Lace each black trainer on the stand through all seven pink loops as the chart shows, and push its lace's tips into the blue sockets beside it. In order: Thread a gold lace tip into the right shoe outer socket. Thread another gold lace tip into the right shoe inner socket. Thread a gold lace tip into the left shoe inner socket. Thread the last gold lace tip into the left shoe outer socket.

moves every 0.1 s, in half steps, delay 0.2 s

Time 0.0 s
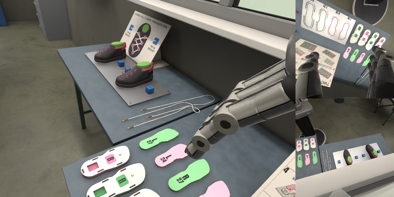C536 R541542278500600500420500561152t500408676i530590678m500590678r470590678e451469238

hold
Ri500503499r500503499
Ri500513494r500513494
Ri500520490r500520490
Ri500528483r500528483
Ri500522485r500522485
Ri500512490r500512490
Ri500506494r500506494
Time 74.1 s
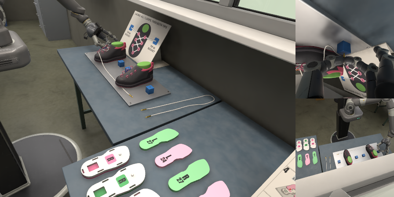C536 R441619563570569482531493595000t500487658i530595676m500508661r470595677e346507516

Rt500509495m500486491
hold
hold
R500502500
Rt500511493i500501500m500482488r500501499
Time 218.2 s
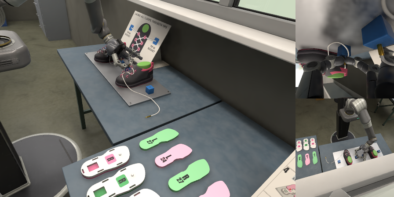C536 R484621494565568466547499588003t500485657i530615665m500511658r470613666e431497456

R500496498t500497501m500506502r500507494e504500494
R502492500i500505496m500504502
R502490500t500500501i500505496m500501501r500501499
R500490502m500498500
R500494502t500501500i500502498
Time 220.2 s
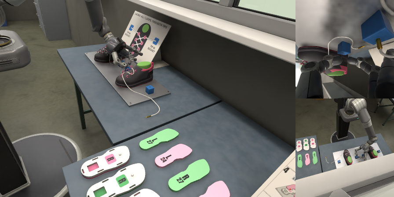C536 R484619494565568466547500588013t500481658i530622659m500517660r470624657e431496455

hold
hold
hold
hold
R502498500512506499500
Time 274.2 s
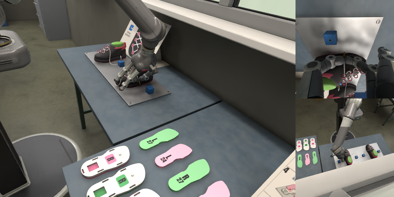C536 R501617449489599511412496452000t500487657i530603673m500508661r470607671e427490453

R514494469461500483500e472504564
R519494463471500486500
R523494454477500490500t500507496i500498501m500487492r500501499
R523494454477500490500t500506497m500489494
R523494456479500489500t500507496m500488493
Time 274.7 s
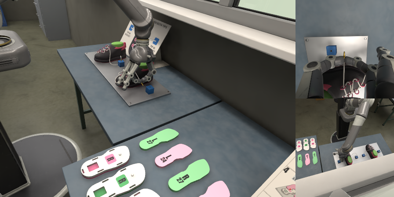C536 R505615440506597476412494453000t500487657i530601674m500508661r470607671e421491468

R523492456479502489500t500508496i500499500m500487492
R523494454479502489500t500506497i500498501m500490494
R521494458483500491500m500489493
R518496469496500496500i500497501m500490494
R515496483510502501500t500504498i500498501m500493496
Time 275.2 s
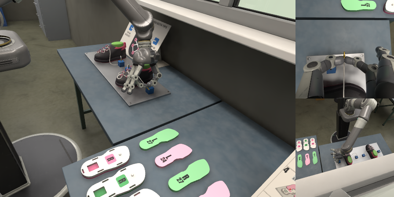C536 R511613427515590458411494455000t500487658i530599675m500508661r470603673e422496475

R512498501529504510500
R508498522545504517500i500498500
R506498530556504520500t500505497i500499500m500492495
R504498532560504522500i500499500m500490494
R504498534562506522500t500506496m500489493
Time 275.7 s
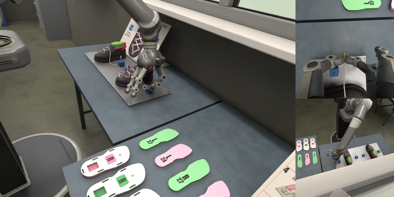C536 R515613427506598480410497457000t500487658i530595676m500508661r470603673e429493455

R505500536564506524500t500507496i500499500m500488493
R504502534562504524500t500508495m500487491
R504504534560504524500m500486491
R504506532552504520500t500509495
R502508526541504517500
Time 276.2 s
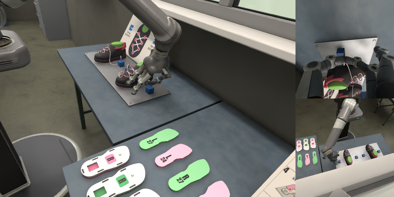C536 R515613438484593534408499461000t500487658i530594676m500508661r470603673e441506430

R499508518527502510500
R497510510514500503500
Rt500507495m500487492
Rt500505497i500499501m500491495
Rt500504498m500493496
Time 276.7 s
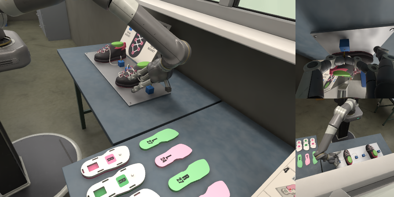C536 R515615444476578557407500462000t500487658i530594676m500508661r470603673e445516422

hold
Ri500501500
R500502504498502502500
R498506506498502504500
R497510508498500506500
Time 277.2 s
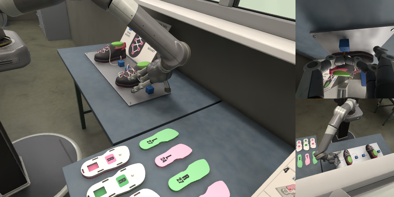C536 R515615444476578558407500462000t500487658i530594677m500508661r470603673e445516422

R497510508498500506500
R497508510
R495504510e498496498
R496504504
R500506498
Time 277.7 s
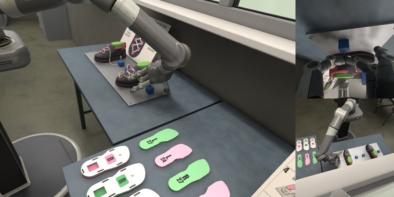C536 R514617446473578557407495463000t500487658i530595677m500508661r470603673e446518423

R502506496510500505500
R503506492523500510500t500505497m500492495
R505504486521500507500m500491495
R505504488512500503500t500506496m500489494
R503500492t500507496m500488493
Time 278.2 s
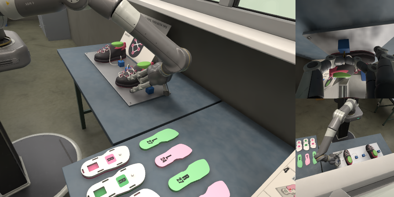C536 R514618445470570564407495463000t500487658i530595677m500508661r470603673e448527417

R506500494t500505497i500499500m500492495
Rm500493496
hold
hold
hold
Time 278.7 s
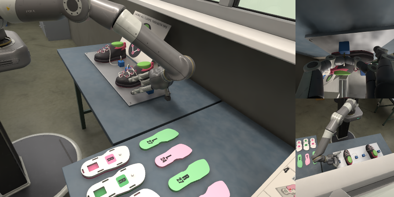C536 R516618444469568567408495462000t500487658i530594677m500508661r470603673e448530415

R500504500
R500506500
R500508500m500492495
Ri500501500m500491495
R500504500t500506496m500489493
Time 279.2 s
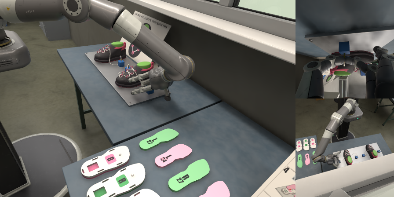C536 R516619444469568567408496462000t500487658i530594677m500508661r470603673e449531415

Rt500507496m500488493
Rt500508495m500487492
Rt500507496i500499500m500488493
Rm500487492
Rt500506496m500489493
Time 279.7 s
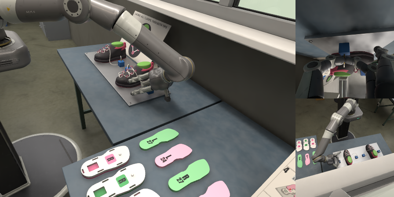C536 R516619444469568567408495462000t500487658i530595677m500508661r470603673e449531415

hold
R500498500t500507496m500488493
R498496500t500504497m500492495
R498496502t500504498m500493496
R498496502
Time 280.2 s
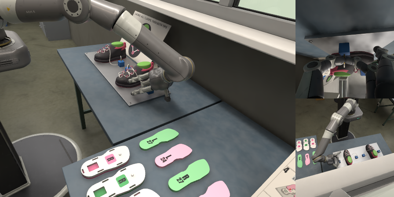C536 R516619444469568567408495462000t500487658i530594677m500508661r470603673e449530415

hold
hold
hold
R498504500t500505497i500501499m500492495
R498506500t500506497m500490494
R500504500t500506496i500501500
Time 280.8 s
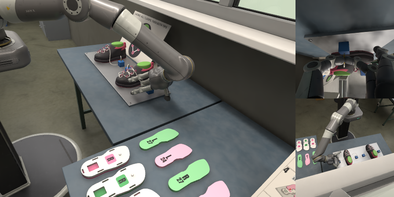C536 R515619444469568567408495462000t500487658i530594677m500508661r470603673e448530415

R500502500m500489493
R500504500
R500506500
R500508500i500499500
R500508500t500508496m500487492
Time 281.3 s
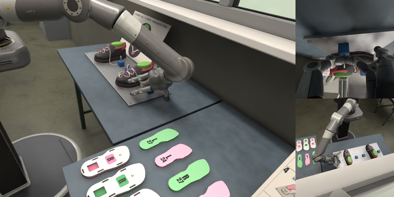C536 R515620444469568567408495462000t500487658i530595676m500508661r470603673e449531415

R500508500t500509495m500485491
R500510500t500510494m500483489
Rt500511493m500481487
Rt500512493m500479486
Rt500513492m500478485
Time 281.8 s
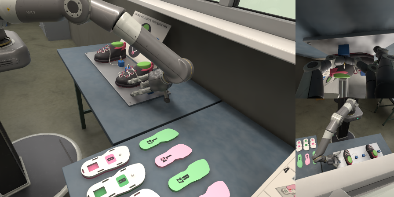C536 R515621444470568567408496462000t500487658i530594676m500509661r470603673e449532415

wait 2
R500506500t500506496m500488493r500503498
R500504500t500499500m500499500r500501500
Rt500498500m500501500
R502502498t500497500m500503500
Rt500495500m500505500
R500502500t500492501i500509496m500510500r500506496
Rt500491501i500519489m500509499r500513491
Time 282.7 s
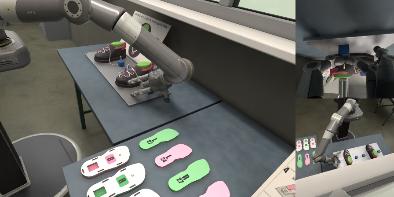C536 R515621444470568567408496462001t500486657i530594676m500510661r470603673e449532415

Rt500492502i500520489m500508499r500516488
Rt500493501i500518488m500501499
Rt500495502i500513490r500510492
Ri500509493m500497500
Rt500497502r500504496
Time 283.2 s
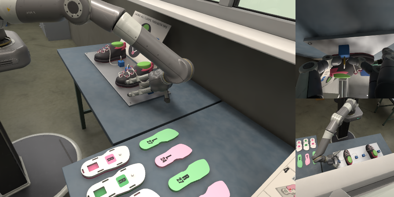C536 R515621444470568567408496462018t500478657i530617664m500519660r470619662e449532415

hold
R498498500t500498502i500501499r500501499
R498494500r500505496
R500490502t500500502r500505496
R500488502t500503500
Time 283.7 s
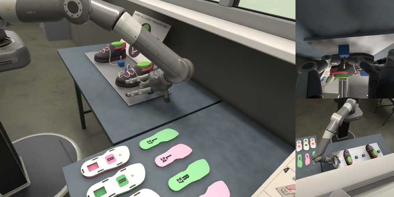C536 R515621443470568567408496462017t500476658i530624657m500517660r470621661e449531415

R498490502t500505499
R498492500
hold
hold
hold
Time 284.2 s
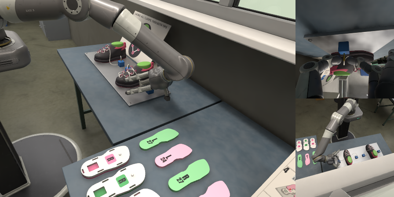C536 R515618444470568567408496462014t500480658i530625657m500517660r470624658e448529415

Rt500504500m500495500
R500502502
Rt500504500m500495500
R500500500t500504500m500495500
Rt500504499m500495500
Rt500504499m500495500
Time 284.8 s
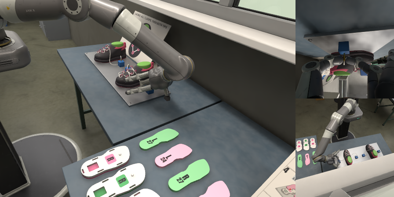C536 R515618444469568567408495462005t500484658i530625657m500512660r470623658e448529415

Rt500505500m500497500
Rt500501500m500499500
R500502500t500503497i500497502m500492495r500499500
R502504500t500508494i500493506m500485490r500496503
R500508500t500512491i500493506m500479485r500493506
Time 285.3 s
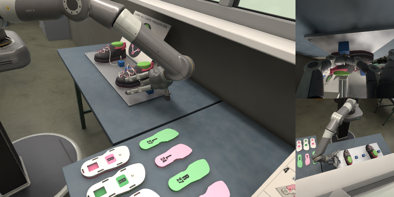C536 R515618444469568567408496462000t500487659i530624657m500509661r470623658e448530415

R500510498t500512492i500492506m500480486r500493505
R500512498t500513492i500492506r500494504
R500514500i500492506m500479487r500495504
R498516500i500492505r500492505
R498514500i500492505
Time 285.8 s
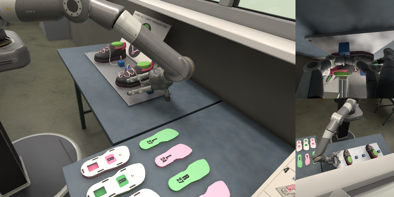C536 R515619444470568567408496462000t500487658i530613666m500508660r470611668e449531415

Ri500492505r500495503
Ri500492505r500496502
Ri500492504r500496502
hold
Rm500479486r500496502
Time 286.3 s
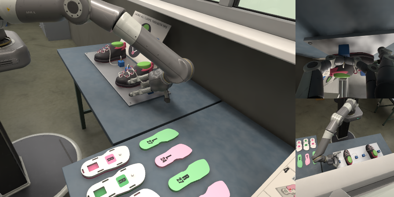C536 R515621443470568567408496462000t500487658i530602673m500508660r470603673e449532415

Rt500512493i500497501m500481488
Rt500505497i500499500m500491495r500499500
Rt500499500i500501500m500500501r500502499
R500502502t500498500m500502500
Rt500496500m500503500
Rt500495500m500504499
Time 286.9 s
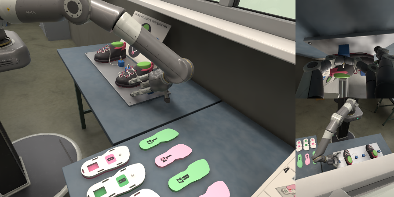C536 R515621443470568567408496462000t500487658i530597675m500508661r470600674e449532415

R500500500t500492501i500510494m500508500r500509495
R500498500t500492501i500516490r500515490
R498494500t500493500i500520487r500515490
R498492502i500516489r500512491
R498492504t500502500i500512491r500510492
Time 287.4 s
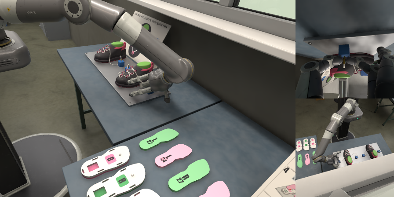C536 R515621444469568567408495462014t500479658i530609669m500516660r470612667e449531415

R496494506
R497494508t500504500i500504497r500504496
R497496510i500502498r500502498
R497498508
Ri500501499
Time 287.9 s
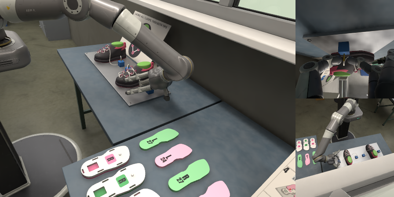C536 R515619445469568567407495462014t500480658i530624657m500517661r470623658e448529416

Ri500503497
R500500500
hold
Rt500501500i500503498m500498500
Rt500505500m500494500
R500502500
Rt500505500m500494499
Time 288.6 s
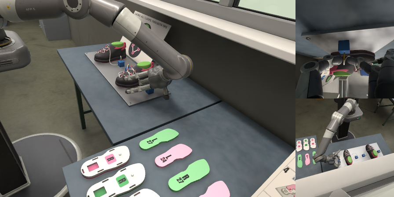C536 R514619446469568567408495462012t500481658i530623658m500516661r470624657e448528417

Rt500504500m500494499
Rt500500499m500498499
Rt500505496i500496504m500490494r500496504
Rt500510494i500493506m500482489r500493506
Rt500513493i500493506m500479487r500493506
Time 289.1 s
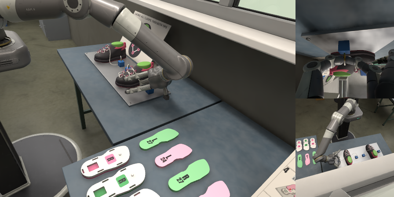C536 R514619446469568567408495462003t500485658i530625657m500511661r470624657e448528417

Rt500512493i500492506r500492506
R502502500i500492506r500492506
R502504500i500492506r500492506
R500506500i500492505r500492505
R500508500i500492505r500492505
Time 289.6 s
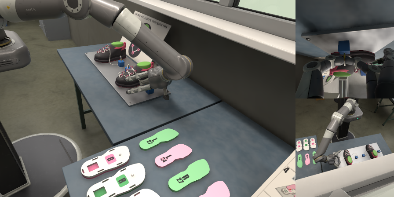C536 R514619446469568567408495462000t500487657i530614666m500509659r470613666e448529417

R500510500i500492505r500493504
R500510500i500492505r500492504
R500510498
R500510498t500511494r500494503
Rr500494503
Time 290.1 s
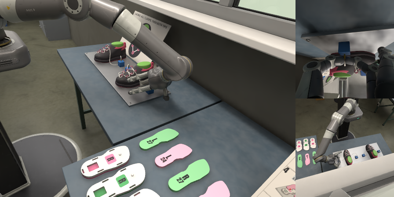C536 R514620446470568567407496462000t500487656i530602674m500509659r470602673e449529417

R500510500
hold
hold
hold
R500512500
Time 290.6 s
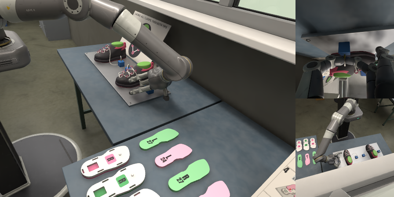C536 R515620446470568567407496462000t500487656i530600675m500509659r470595676e449529417

R500514500
R500516500
hold
R498516498
R498516498
hold
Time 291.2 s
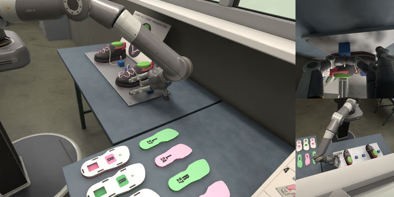C536 R515620446470568567407496462000t500487656i530600675m500510659r470595676e449530417

hold
hold
hold
R500506500t500505497i500505497m500487491r500505497
R500504500t500492500i500513492m500503497r500517491
